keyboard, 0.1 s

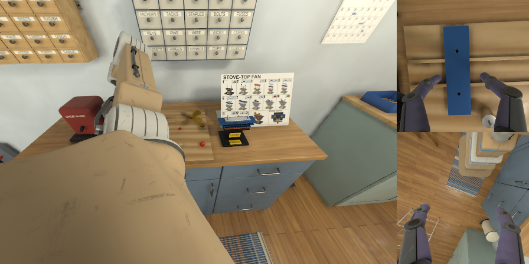R 330 266 -133, 0 100 0, -42 0 91, 126, tips 0 -74 146, 0 74 147. L -332 475 663, -2 97 26, 100 0 7, 77, tips 0 42 146, 0 -51 145. Base. Head 65 42. Camera 521, 0 67 74, 100 0 0

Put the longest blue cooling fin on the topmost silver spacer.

L> a2 f4 x7 index 0 3 0
